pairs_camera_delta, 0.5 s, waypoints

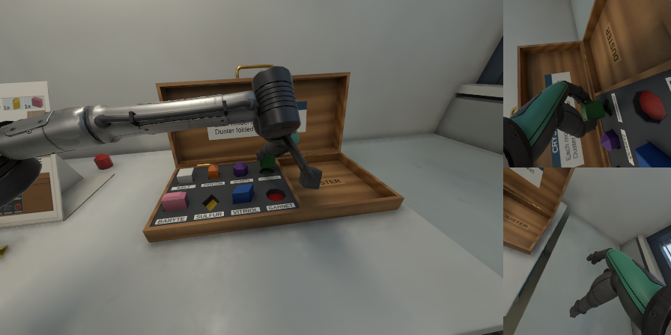R 450 -43 191, 5 86 51, 9 -52 85, 96, tips 15 -12 123, 23 106 124, 6 106 125, -10 40 66, -21 39 60. L 39 -33 423, -41 34 85, -79 33 -51, 30, tips 16 -26 124, 24 -70 125, 6 -70 125, -10 -43 56, -22 -41 51. Base. Head 6 5. Camera 268, -5 -86 -51

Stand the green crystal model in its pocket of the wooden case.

R: position x=+0 y=+0 z=-1 thumb thumb_x=+0 thumb_y=+0 thumb_z=+0 index index_x=-1 index_y=+0 index_z=+0 middle middle_x=-1 middle_y=+0 middle_z=+0 ring ring_x=+0 ring_y=+0 ring_z=+0 little little_x=+0 little_y=+0 little_z=+0 | L: position x=+2 y=+6 z=+5 rotation rx=+0.5 ry=+0.7 rz=-0.2 grip=-15 thumb thumb_x=+2 thumb_y=-19 thumb_z=-5 index index_x=-2 index_y=+11 index_z=-3 middle middle_x=+0 middle_y=+9 middle_z=-3 ring ring_x=+0 ring_y=+0 ring_z=+0 little little_x=+0 little_y=+0 little_z=+0 | base forward=+0 left=+0 turn_left=+0.0
